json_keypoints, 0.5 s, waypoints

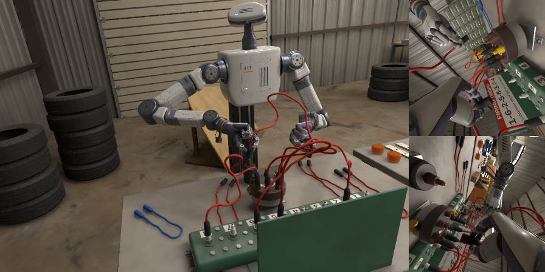R 483 -186 219, 94 -5 -35, 8 100 6, 13, tips 15 30 124, 24 58 126, 6 59 125, -10 43 56, -22 42 51. L 584 7 227, 98 -5 -18, 3 99 -13, 13, tips 15 -31 124, 22 -58 126, 7 -59 125, -10 -43 56, -22 -42 50. Base. Camera 1392 -538 674, -91 18 -37, 23 97 -9
{"right": {"points": [370.7, -180.0, 260.9, 481.7, -202.9, 218.1, 484.3, -169.9, 220.0], "thumb": [14.6, 30.3, 124.1], "index": [23.5, 57.9, 125.6], "middle": [6.2, 59.0, 124.7], "ring": [-9.7, 42.6, 55.8], "little": [-21.9, 41.9, 51.1]}, "left": {"points": [466.3, 12.7, 247.9, 584.7, 22.7, 224.5, 583.8, -9.6, 228.9], "thumb": [14.5, -30.9, 124.1], "index": [22.5, -58.0, 125.7], "middle": [6.6, -59.0, 125.4], "ring": [-10.1, -42.7, 55.7], "little": [-21.9, -42.0, 50.4]}, "base": [0.0, 0.0, 0.000]}

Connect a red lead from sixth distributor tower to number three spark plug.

{"right": {"points": [396.8, -181.7, 270.7, 512.7, -202.1, 245.0, 514.8, -182.3, 246.8], "thumb": [18.6, 49.3, 118.1], "index": [21.5, 47.0, 121.4], "middle": [5.8, 51.6, 121.6], "ring": [-9.9, 42.4, 55.8], "little": [-21.6, 41.9, 51.1]}, "left": {"points": [504.6, -30.9, 205.3, 624.6, -21.4, 208.8, 624.4, -41.4, 211.1], "thumb": [18.9, -56.5, 114.3], "index": [20.4, -41.9, 119.6], "middle": [5.6, -48.0, 120.4], "ring": [-10.2, -42.9, 55.5], "little": [-21.3, -41.5, 50.8]}}
